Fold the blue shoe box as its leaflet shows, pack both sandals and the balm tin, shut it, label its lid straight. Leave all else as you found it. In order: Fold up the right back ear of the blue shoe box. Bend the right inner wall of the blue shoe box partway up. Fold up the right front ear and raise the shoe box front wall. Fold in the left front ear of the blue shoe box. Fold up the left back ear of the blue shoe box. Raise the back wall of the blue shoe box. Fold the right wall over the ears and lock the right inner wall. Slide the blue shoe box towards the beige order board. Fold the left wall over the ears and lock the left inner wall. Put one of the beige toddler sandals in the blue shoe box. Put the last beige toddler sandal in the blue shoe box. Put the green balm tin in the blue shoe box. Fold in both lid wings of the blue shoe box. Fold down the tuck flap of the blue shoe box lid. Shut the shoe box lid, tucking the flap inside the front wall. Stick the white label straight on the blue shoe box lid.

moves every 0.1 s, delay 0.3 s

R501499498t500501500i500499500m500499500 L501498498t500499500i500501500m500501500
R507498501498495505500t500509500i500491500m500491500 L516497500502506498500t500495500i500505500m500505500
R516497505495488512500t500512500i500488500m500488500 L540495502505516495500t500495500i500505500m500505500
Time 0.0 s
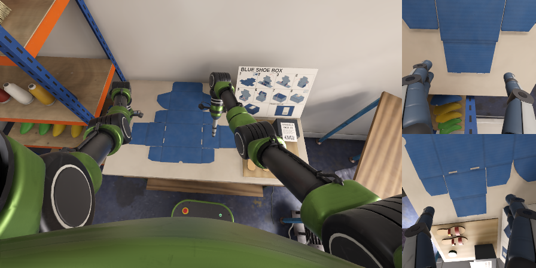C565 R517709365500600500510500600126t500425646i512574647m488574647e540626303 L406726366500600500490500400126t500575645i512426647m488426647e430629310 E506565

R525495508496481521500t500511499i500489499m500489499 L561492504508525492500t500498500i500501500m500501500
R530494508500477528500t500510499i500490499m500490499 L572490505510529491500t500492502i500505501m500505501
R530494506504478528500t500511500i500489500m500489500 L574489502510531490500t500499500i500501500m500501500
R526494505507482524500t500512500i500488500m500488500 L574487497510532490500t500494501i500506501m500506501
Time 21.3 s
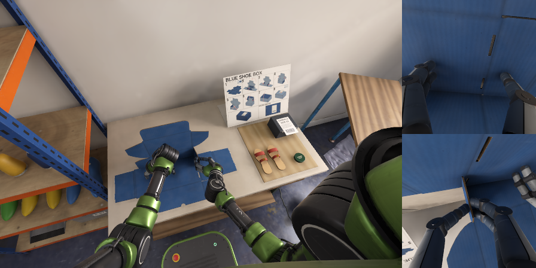C556 R497715355444547569418483445000t500494645i512508646m488510646e562654244 L447726339499599510404501473120t500569646i512432647m488432646e450651256 E484556

R495486523481501495500
R493485529474501493500
R491488532471500492500
R490492533470499492500 Li500524503
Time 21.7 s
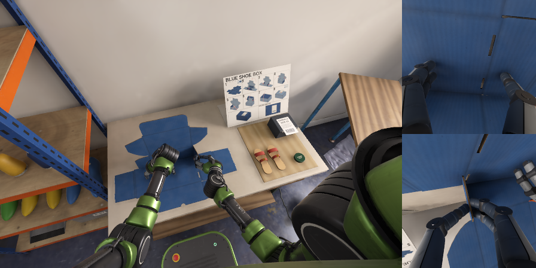C556 R497713358446552566418482447000t500494645i512508646m488510646e561654245 L447726340499599510404501473120t500569646i512432647m488432646e450651256 E484556

R489496532471499492500t500511495m500489495 Lt500489502
R490499530473499493500
R491503528476500493500
R493504522482500495500
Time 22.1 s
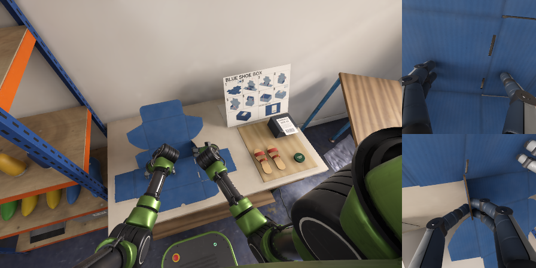C556 R494709368452575545415473454000t500494644i512509646m488510647e551656258 L447726340498599510404501473120t500569646i512432646m488432646e450651256 E484556

R496503513 Li500525505
Lt500489503
hold
hold
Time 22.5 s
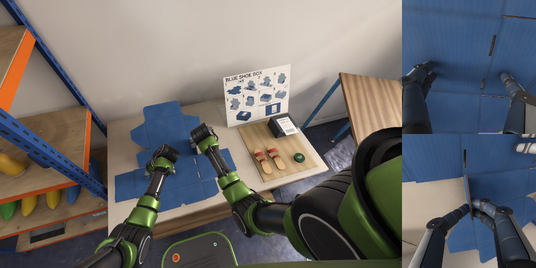C556 R491710375458588523413468462000t500494644i512509646m488510646e540654278 L447726339498599510404501473120t500569645i512432646m488432646e450651256 E484556

hold
Li500525505
R499502502
R499502503 Lt500489504i500525506
hold
R499502502
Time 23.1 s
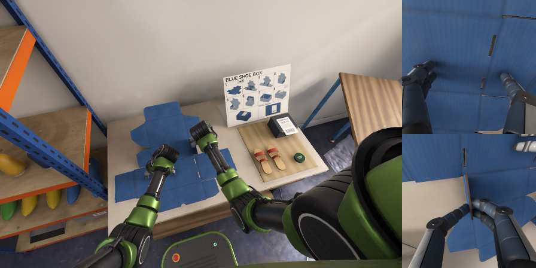C556 R491710376458588522413468462000t500494644i512509646m488510646e539653281 L447726339499599510404501473120t500569645i512432646m488432646e450651256 E484556

hold
Lt500490503
Rt500509496i500492497
R499502501499500500500t500504498i500496499m500495498 Li500525504
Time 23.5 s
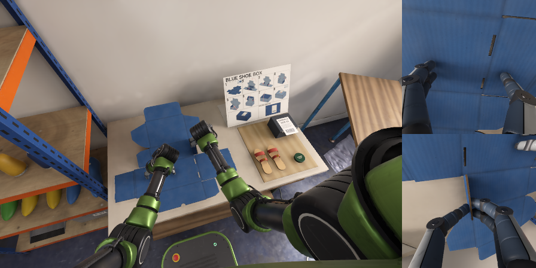C556 R491710376458588522413468462000t500494644i512509646m488510646e539653281 L447726340499599510404501473119t500569646i512432647m488432646e450651256 E484556

R499502502t500499500i500501500m500501500
R499501503498500499500t500498500i500502500m500502500
R499500504497500499500t500497500i500503500m500503500 Li500524504
R501496503t500496500i500504500m500504500 L498513499499499501500t500490502
R504492500t500488500i500509500m500509500 L497513499497499501500
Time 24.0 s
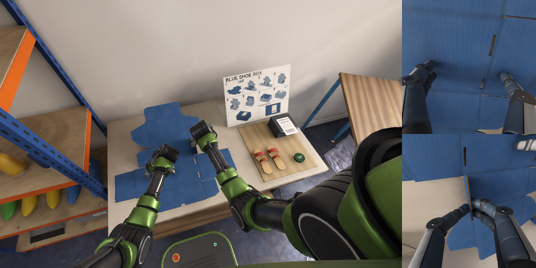C556 R491710376458588521413468463000t500494644i512510646m488510647e538653282 L447726340499599510404502473120t500569646i512432647m488432646e450651256 E484556

R515483495498500501500t500481501i500517501m500516500 L497513500495499501500
R529474491495500504500t500477501i500521501m500520500 L497513500494499501500
R547478488489501508500i500515500m500514500 L498512500494499500500i500524504
R561491487484501513500m500508500 L498512500495499500500
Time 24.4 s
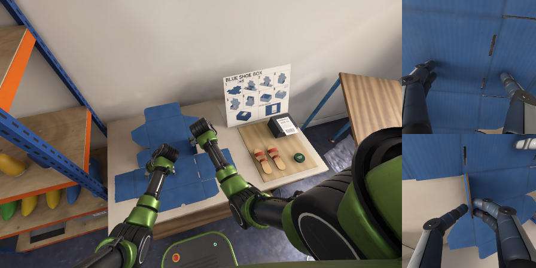C556 R492709377459589519413467463010t500488644i512515646m488515647e538652283 L447726339499600509404502473120t500569645i512433647m488432646e450651257 E484556

R571505487480502517500t500496500 L498512500495499500500
R574511487478502519500 L498512500495499500500
R572515487479500518500 L498512500495499500500
R567520487482498517500 L497512500494499500500i500523503
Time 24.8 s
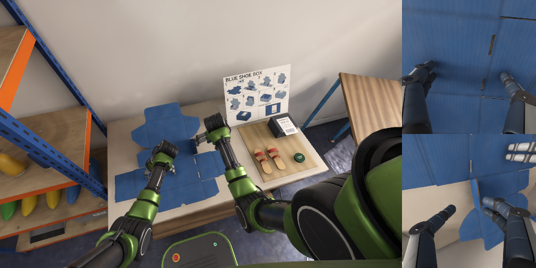C556 R505702373452587510415457468050t500466645i512534647m488533647e543653281 L447726340501600502404501473120t500569645i512432647m488432646e450649261 E484556

R558527487487494515500 L497512499494499500500
R549533487491492513500 L497512499494500499500
R533529491495492509500 L497512499494500499500i500520503
R517517495 L498512499493500499500t500491503m500502501
